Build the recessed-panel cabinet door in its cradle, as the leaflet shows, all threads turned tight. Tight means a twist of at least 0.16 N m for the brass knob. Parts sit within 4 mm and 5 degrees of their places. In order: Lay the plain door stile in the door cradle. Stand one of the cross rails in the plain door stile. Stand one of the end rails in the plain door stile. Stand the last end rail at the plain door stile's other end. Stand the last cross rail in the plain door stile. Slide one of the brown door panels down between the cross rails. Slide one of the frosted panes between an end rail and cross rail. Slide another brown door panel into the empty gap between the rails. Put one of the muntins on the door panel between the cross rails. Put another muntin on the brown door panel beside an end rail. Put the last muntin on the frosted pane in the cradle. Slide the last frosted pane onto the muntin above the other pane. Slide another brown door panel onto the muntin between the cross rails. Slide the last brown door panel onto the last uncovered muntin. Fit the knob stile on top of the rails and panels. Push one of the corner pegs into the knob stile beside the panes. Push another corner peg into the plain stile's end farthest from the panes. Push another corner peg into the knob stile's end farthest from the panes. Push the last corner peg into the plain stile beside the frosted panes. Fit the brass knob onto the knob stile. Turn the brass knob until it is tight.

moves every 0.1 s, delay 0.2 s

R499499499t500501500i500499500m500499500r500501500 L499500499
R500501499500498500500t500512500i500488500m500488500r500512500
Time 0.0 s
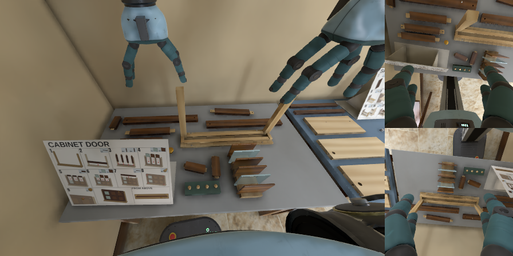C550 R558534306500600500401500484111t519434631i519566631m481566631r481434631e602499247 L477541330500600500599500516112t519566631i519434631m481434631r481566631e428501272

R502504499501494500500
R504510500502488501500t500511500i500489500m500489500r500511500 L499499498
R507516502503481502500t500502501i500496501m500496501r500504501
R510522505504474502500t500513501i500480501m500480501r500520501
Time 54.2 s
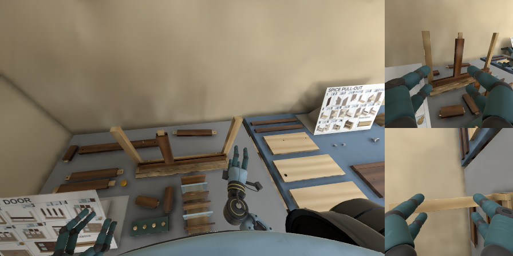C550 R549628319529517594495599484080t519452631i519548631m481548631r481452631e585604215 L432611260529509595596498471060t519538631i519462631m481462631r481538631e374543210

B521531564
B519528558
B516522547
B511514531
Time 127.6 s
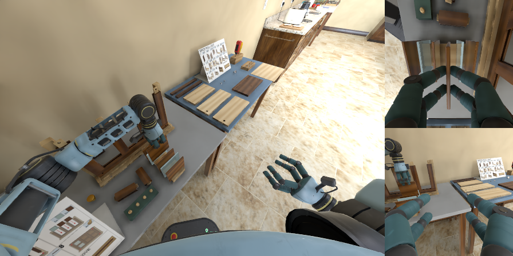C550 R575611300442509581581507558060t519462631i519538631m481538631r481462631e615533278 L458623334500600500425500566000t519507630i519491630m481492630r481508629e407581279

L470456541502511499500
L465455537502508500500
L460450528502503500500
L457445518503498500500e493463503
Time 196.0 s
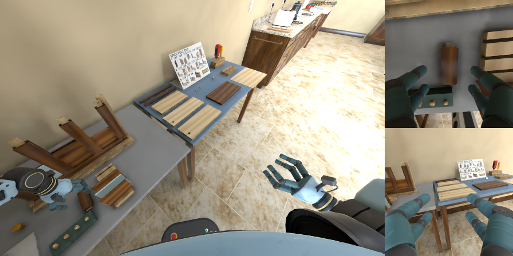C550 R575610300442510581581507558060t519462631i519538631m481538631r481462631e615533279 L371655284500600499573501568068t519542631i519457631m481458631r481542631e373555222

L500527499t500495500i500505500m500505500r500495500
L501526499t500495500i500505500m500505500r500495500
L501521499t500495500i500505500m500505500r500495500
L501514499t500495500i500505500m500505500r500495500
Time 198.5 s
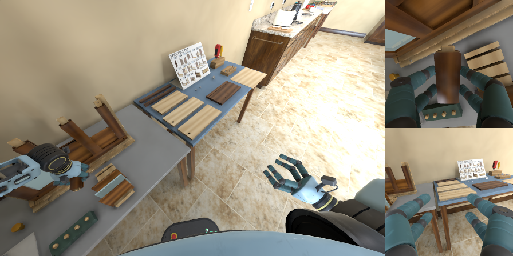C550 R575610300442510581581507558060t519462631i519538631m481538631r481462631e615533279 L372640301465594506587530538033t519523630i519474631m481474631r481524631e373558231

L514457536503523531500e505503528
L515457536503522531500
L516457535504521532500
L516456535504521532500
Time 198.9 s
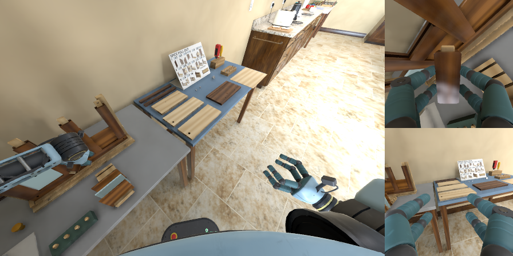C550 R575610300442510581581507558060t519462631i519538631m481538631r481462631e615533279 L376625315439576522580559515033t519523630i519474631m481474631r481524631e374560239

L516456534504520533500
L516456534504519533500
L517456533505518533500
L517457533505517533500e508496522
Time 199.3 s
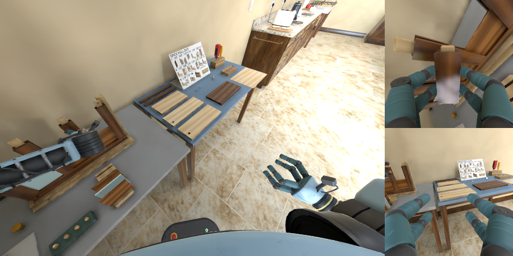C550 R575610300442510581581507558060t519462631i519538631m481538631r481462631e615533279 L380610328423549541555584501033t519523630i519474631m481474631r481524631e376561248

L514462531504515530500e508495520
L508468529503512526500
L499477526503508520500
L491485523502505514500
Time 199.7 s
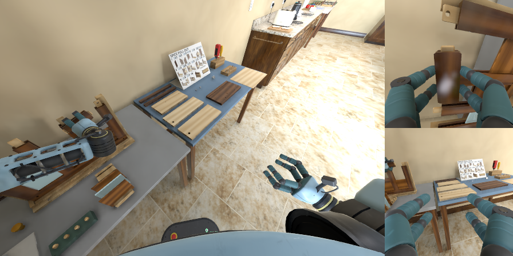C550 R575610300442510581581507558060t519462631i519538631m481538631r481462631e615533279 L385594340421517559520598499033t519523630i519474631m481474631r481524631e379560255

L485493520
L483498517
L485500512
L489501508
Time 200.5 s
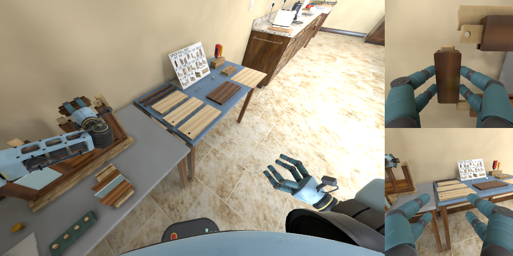C550 R575610300442510581581507558060t519462631i519538631m481538631r481462631e615533279 L380588353424500565500600500033t519523630i519474631m481474631r481524631e381560259

Lt500475489
hold
L500501499
L499503500500500501500
L499505500
L499506500
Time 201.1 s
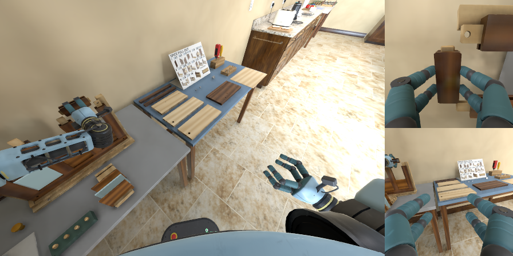C550 R575610300442510581581507558060t519462631i519538631m481538631r481462631e615533279 L379588353424500565500600500033t519523630i519474631m481474631r481524631e380560259

L500507499
L500507499
L500507499
L500506499
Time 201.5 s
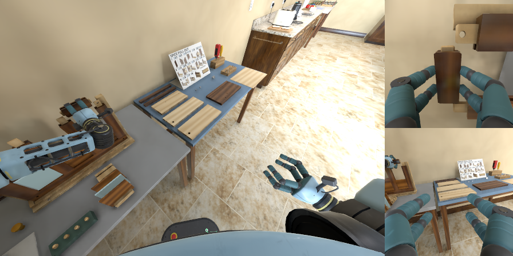C550 R575610300442510581581507558060t519462631i519538631m481538631r481462631e615533279 L379590353424500565499600500033t519523630i519474631m481474631r481524631e381561259

L500506499
L500507499
L500507499
L500507498
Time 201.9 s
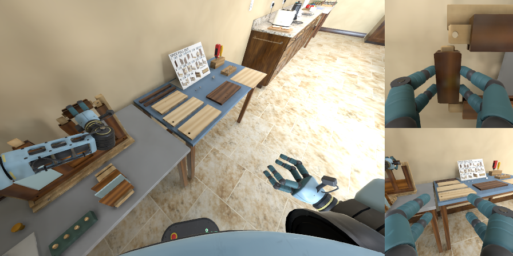C550 R575610300442510581581507558060t519462631i519538631m481538631r481462631e615533279 L379592353424500565499600500033t519523630i519474631m481474631r481524631e381562260

L500506498
L500506499
L500507499
L500507499
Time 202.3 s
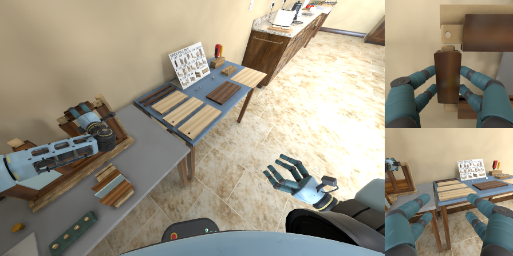C550 R575610300442510581581507558060t519462631i519538631m481538631r481462631e615533279 L379595353424500565499600500033t519523630i519474631m481474631r481524631e382563260

L500507499
L500506499
L500506499e503500505
L500505499
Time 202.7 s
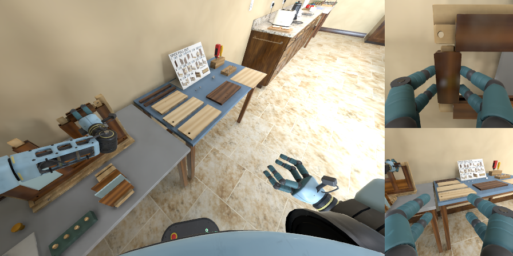C550 R575610300442510581581507558060t519462631i519538631m481538631r481462631e615533279 L379598353424500565499600500033t519523630i519474631m481474631r481524631e382564261

hold
hold
hold
L500503498
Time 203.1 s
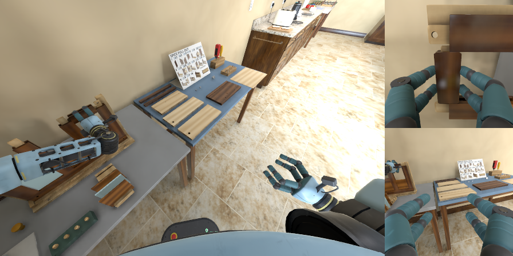C550 R575610300442510581581507558060t519462631i519538631m481538631r481462631e615533279 L379600353424499565499600500033t519523630i519474631m481474631r481524631e383564262

L500509498
L500518499
L500526499
L499533499
L499537499
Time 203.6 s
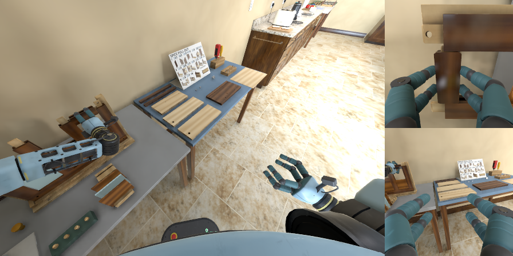C550 R575610300442510581581507558060t519462631i519538631m481538631r481462631e615533279 L379602353424500565499600500033t519523630i519474631m481474631r481524631e384565262

L500537499
L500535499500500500500e513515510
L500528498
L500519499
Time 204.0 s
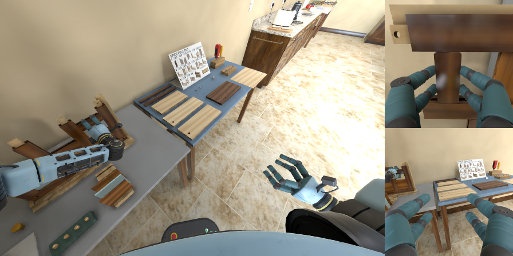C550 R575610300442510581581507558060t519462631i519538631m481538631r481462631e615533279 L379614353424499565499600500033t519523630i519474631m481474631r481524631e387571265

L500511499
L500504499
hold
hold
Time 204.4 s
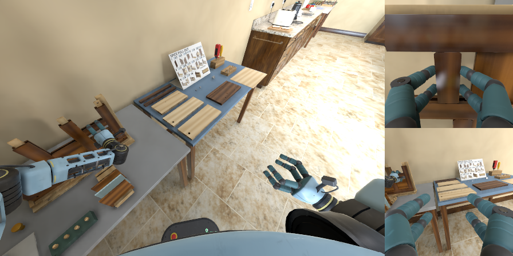C550 R575610300442510581581507558060t519462631i519538631m481538631r481462631e615533279 L379622353424499565499600500033t519523630i519474631m481474631r481524631e390575267

Lt500481494i500533486m500533485r500469486
Lt500493498i500512497m500512497r500489497
Lt500501500i500499500m500499500r500501500
Lt500503500i500497500m500497500r500503500
Lt500503500i500497500m500497500r500503500
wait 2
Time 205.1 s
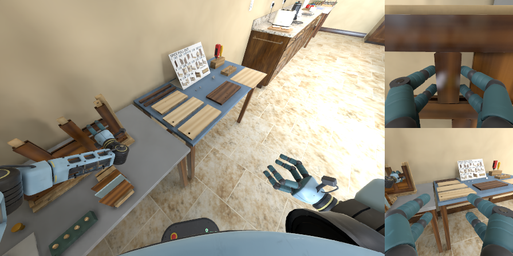C550 R575610300442510581581507558060t519462631i519538631m481538631r481462631e615533279 L379623353424499565499600500038t519526630i519472631m481472631r481526631e390575267

Li500501500
L500500498
L502499497
L504500495
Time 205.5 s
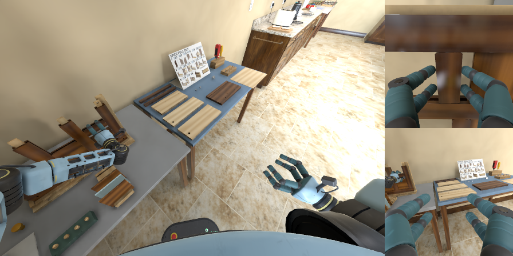C550 R575610300442510581581507558060t519462631i519538631m481538631r481462631e615533279 L379623353424499565499600500041t519528630i519470631m481471631r481528631e390575267

L504504495
L503509495
L502514497
L501516498
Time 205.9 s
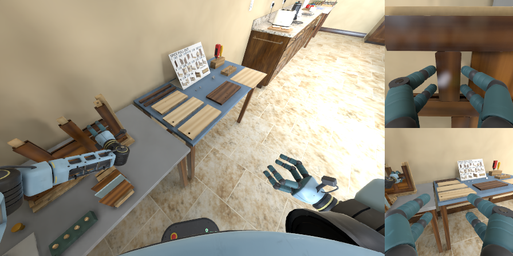C550 R575610300442510581581507558060t519462631i519538631m481538631r481462631e615533279 L380623352424499565499600500040t519528630i519471631m481471631r481528631e390575267

L500516499i500499500r500501500
L500513499
L502507498
L503500495
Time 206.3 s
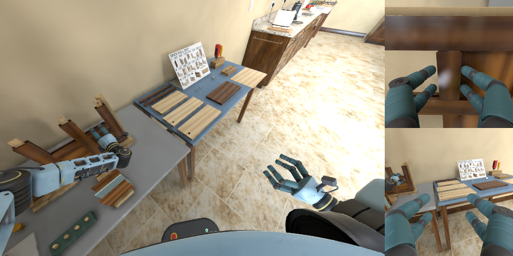C550 R575610300442510581581507558060t519462631i519538631m481538631r481462631e615533279 L381629352424499565499600500040t519528630i519471631m481471631r481529631e392578267

L509497490t500501500
L513497487t500502501
L511498489r500501500
hold
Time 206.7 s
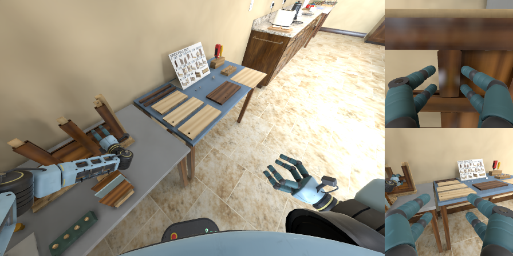C550 R575610300442510581581507558060t519462631i519538631m481538631r481462631e615533279 L383629350424499565499600500041t519528630i519470631m481471631r481529631e393579267

hold
hold
L504499495t500506500i500494500m500494500r500506500
L508498490500499498500t500513500i500487500m500487500r500513500e499497501
L512497482498497494500
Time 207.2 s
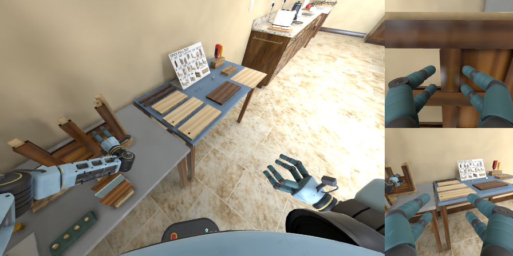C550 R575610300442510581581507558060t519462631i519538631m481538631r481462631e615533279 L385629348424499565499600500043t519530631i519470631m481471631r481530631e392579266

L512494477496495489500
L508491471493491482500
L504488467491488476500
L500485464490486471500
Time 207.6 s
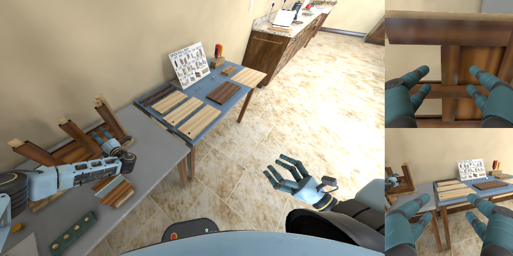C550 R575610300442510581581507558060t519462631i519538631m481538631r481462631e615533279 L388629343422505563505600498067t519542631i519459631m481459631r481541631e390578265

L497482462489485469500
L495480460488485468500e476473470
L495478458488484467500e478471468
L496477455487483467500
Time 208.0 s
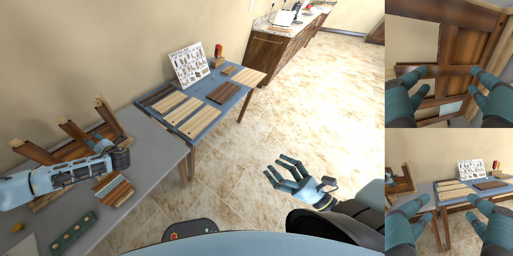C550 R575610300442509581581507558060t519462631i519538631m481538631r481462631e615533279 L389625332421536549536593490068t519543631i519458631m481458631r481542631e383572257

L497475452487482467500
L498474449487482467500
L499472447487482468500
L501470445486482469500
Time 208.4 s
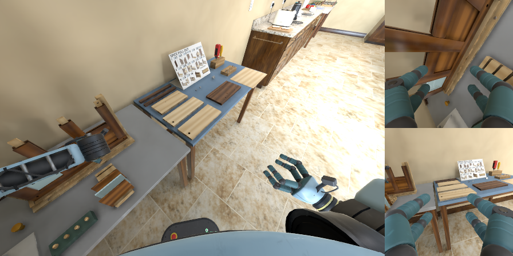C550 R575610300442509581581507558060t519462631i519538631m481538631r481462631e615533279 L388618317434570527570571488069t519543631i519458631m481458631r481542631e376562245

L504468443485482471500
L506469446486484475500
L507471451487486480500
L506477462489490487500
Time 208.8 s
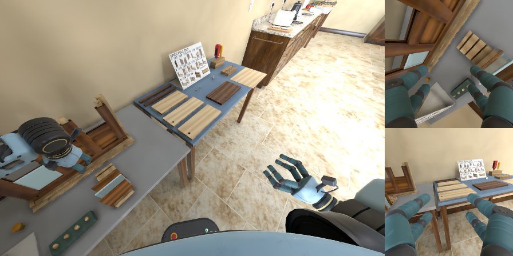C550 R575610300442509581581507558060t519462631i519538631m481538631r481462631e615533279 L389609298460592504592540496069t519543631i519458631m481458631r481543631e372554230

L505482472492493492500
L503489484495496496500
hold
hold
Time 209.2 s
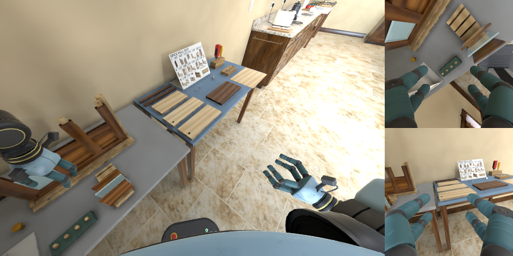C550 R575610300442509581581507558060t519462631i519538631m481538631r481462631e615533279 L392601284478597488597523505069t519543631i519458631m481458631r481543631e373550221

hold
hold
B501502501
B502508504
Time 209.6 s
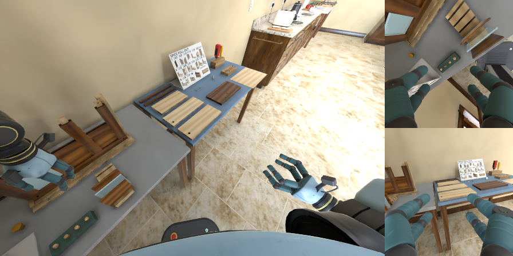C550 R575610300442510581581507558060t519462631i519538631m481538631r481462631e615533279 L392600282480597486598521506069t519543631i519458631m481458631r481543631e373549220

B505516507
B508525511
L495502499 B511534515
B513542519
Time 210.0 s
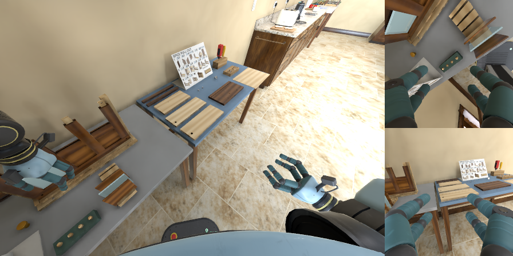C550 R574610300442509581581507558060t519462631i519538631m481538631r481462631e615533279 L392599282479597486597522506069t519543631i519458631m481458631r481543631e372550221

B514548522
B516554525
B517559527
B518562529
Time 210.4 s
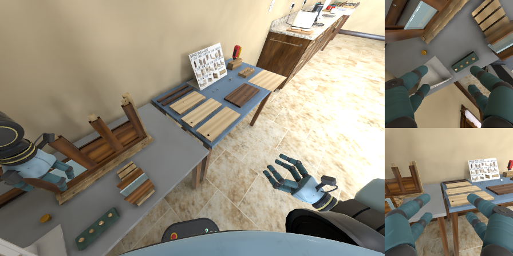C550 R575610300442510581581507558060t519462631i519538631m481538631r481462631e618533277 L392600282480597486598521506069t519543631i519458631m481458631r481543631e375549220

B519565530
B520567531
B520568531
B519566530
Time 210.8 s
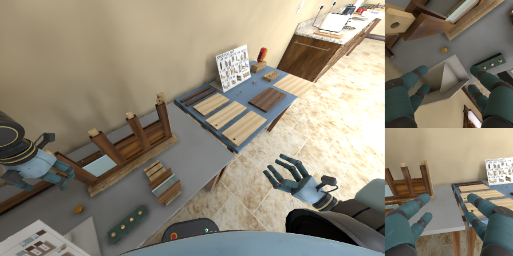C550 R575610300442509581581507558060t519462631i519538631m481538631r481462631e619533277 L392600282480597486598521506069t519543631i519458631m481458631r481543631e376549221

B518564529
B518561528
B517557526
B515552524
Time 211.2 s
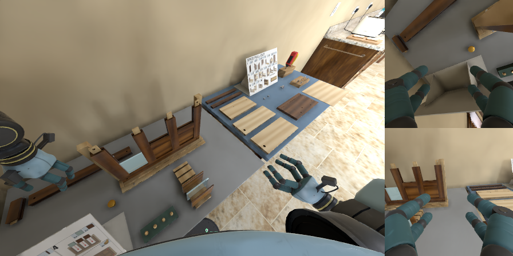C550 R575610300442510581581507558060t519462631i519538631m481538631r481462631e620533277 L392600282480597486598521506069t519543631i519458631m481458631r481543631e377549220

B513545521
B512538517
B510530514
B507522510
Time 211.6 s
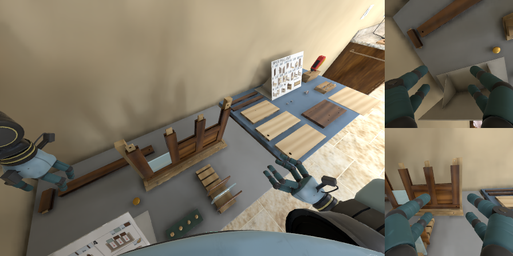C550 R575610300442510581581507558060t519462631i519538631m481538631r481462631e619533278 L393600282480597486598521506069t519543631i519458631m481458631r481543631e376549220

B504513506
hold
hold
hold
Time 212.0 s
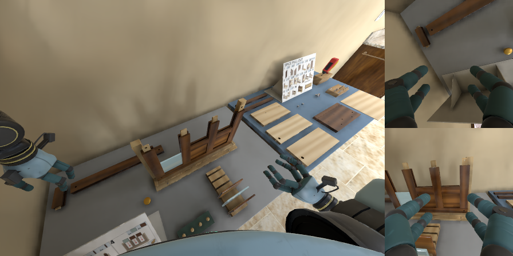C550 R576610300442510581581507558060t519462631i519538631m481538631r481462631e617533279 L393600282480597486598521506069t519543631i519458631m481458631r481543631e374549220

hold
hold
hold
hold
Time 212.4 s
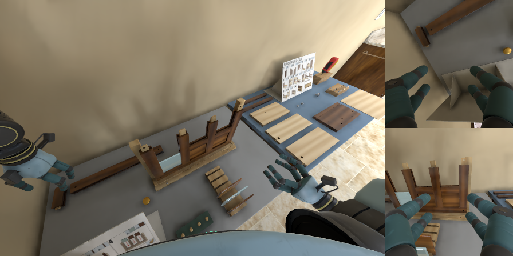C550 R575610300442509581581507558060t519462631i519538631m481538631r481462631e615533279 L392600282480597486598521506069t519543631i519458631m481458631r481543631e372549220

hold
hold
hold
hold
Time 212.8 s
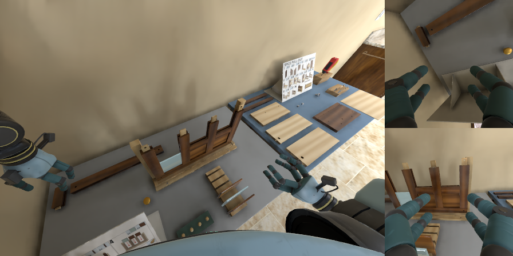C550 R575610300442510581581507558060t519462631i519538631m481538631r481462631e615533279 L392600282480597486598521506069t519543631i519458631m481458631r481543631e373549220

L499500499
L496504502500499499500
L492509505499498498500
L484518510499496497500
L475527513499494496500
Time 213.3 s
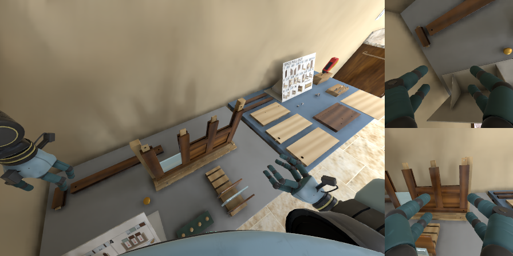C550 R575610300442510581581507558060t519462631i519538631m481538631r481462631e615533279 L392600282480597486598521506069t519543631i519458631m481458631r481543631e373550220

L464536514499492495500
L456542513500491494500
L449546509502490494500
L445547504504489494500
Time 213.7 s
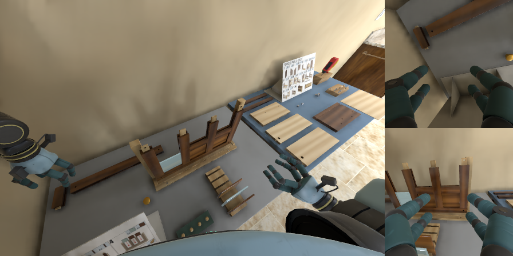C550 R575610300442510581581507558060t519462631i519538631m481538631r481462631e615533279 L385608287486598483598516512069t519543631i519458631m481458631r481543631e372551222

L443547500506489495500
L443546497507489496500
L443546494509489497500
L444546493510489499500
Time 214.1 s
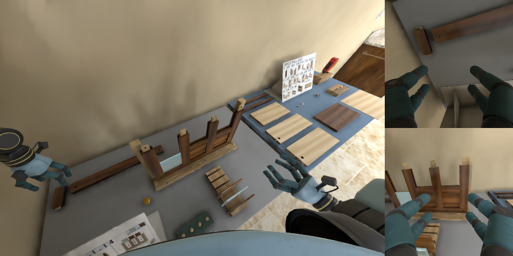C550 R575610300442510581581507558060t519462631i519538631m481538631r481462631e615533279 L367624289496599484597508525069t519543631i519458631m481458631r481543631e372553224

L449545492510490500500
L456543493509492501500
L466538494507494502500
L477533495505496502500
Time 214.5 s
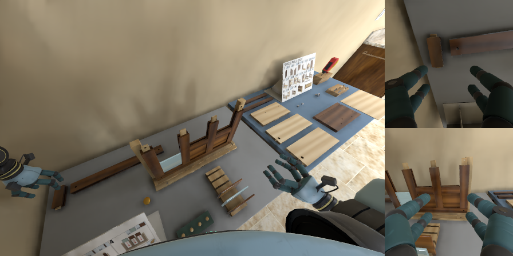C550 R575610300442510581581507558060t519462631i519538631m481538631r481462631e615533279 L349640288502600493593501537069t519543631i519458631m481458631r481543631e373555226

L487524496503497502500
L495516498
L499509499
hold
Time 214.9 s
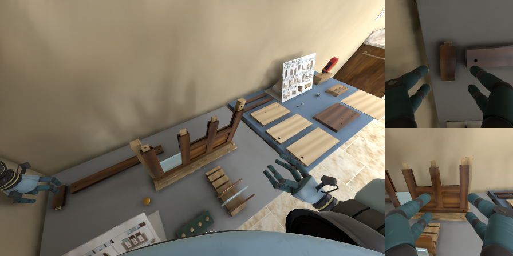C550 R575610300442510581581507558060t519462631i519538631m481538631r481462631e615533279 L339652286501600499590500543069t519543631i519458631m481458631r481543631e373559229

hold
hold
hold
L501502499t500495500i500505500m500505500r500495500
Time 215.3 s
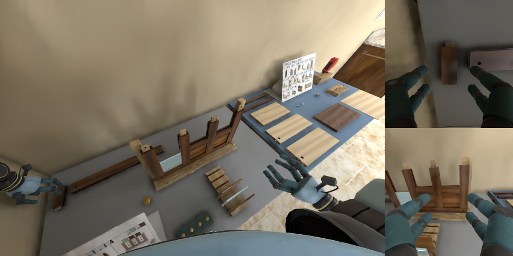C550 R575610300442510581581507558060t519462631i519538631m481538631r481462631e615533279 L339655286500600500590500543069t519543631i519458631m481458631r481543631e373560230

L501506499
L501513499t500495500i500505500m500505500r500495500
L501519500t500495500i500505500m500505500r500495500
L501525500t500495500i500505500m500505500r500495500
L501527500t500495500i500505500m500505500r500495500
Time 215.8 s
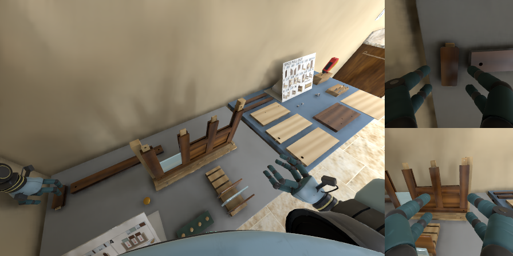C550 R575610300442510581581507558060t519462631i519538631m481538631r481462631e615533279 L339657286500600500590500544059t519537631i519462631m481462631r481538631e373561231

L502525500t500495500i500505500m500505500r500495500
L502520499t500495500i500505500m500505500r500495500
L501513499t500495500i500505500m500505500r500495500
L501507499t500495500i500505500m500505500r500495500
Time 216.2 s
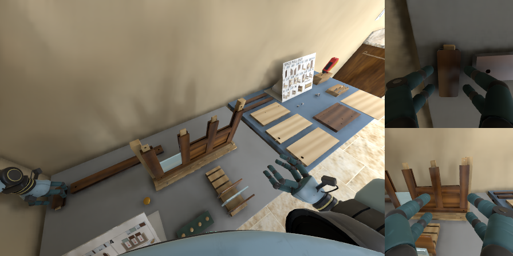C550 R575610300442510581581507558060t519462631i519538631m481538631r481462631e615533279 L339666286500600500590500543048t519531631i519468631m481468631r481533631e375566235

Lt500495500i500505500m500505500r500495500
Lt500495500i500505500m500505500r500495500
Lt500499500i500501500m500505500r500495500
Lt500494498i500508498m500508498r500493498
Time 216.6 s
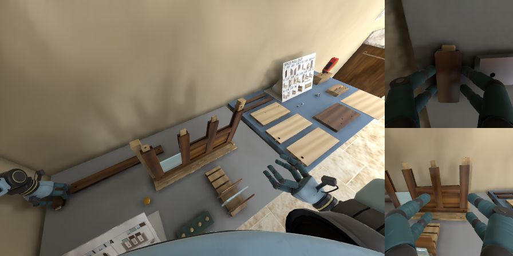C550 R575610300442510581581507558060t519462631i519538631m481538631r481462631e615533279 L339669286500600500590500544038t519526631i519472631m481473631r481527631e375568236

L500497499t500483494i500525491m500525491r500477492
L500493500t500474489i500539482m500538481r500463482
L502484501501501500500t500472487i500542478m500542477r500460479
L505474504501503501500t500473488m500541478
L512464511501507502500
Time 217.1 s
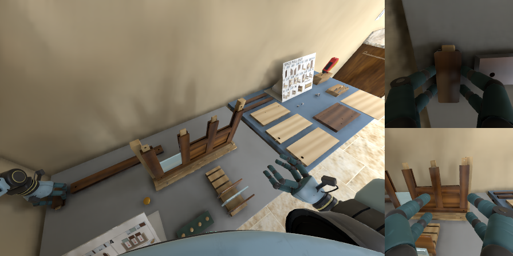C550 R575610300442510581581507558060t519462631i519538631m481538631r481462631e615533279 L340668286500600500590500543034t519524630i519474631m481475631r481525630e375568236

L520458519502510502500
L530456529503515504500
L539456536504519506500
L546456541504522508500
